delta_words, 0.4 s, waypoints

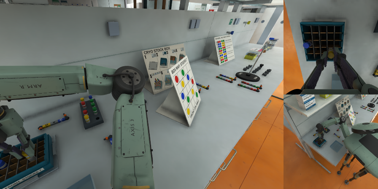R -382 358 193, 0 100 0, 81 0 58, 16. Base. Camera 453, 0 57 82, 100 0 0

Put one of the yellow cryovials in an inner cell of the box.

R down 19 tipaway 0 close 6 B500500500
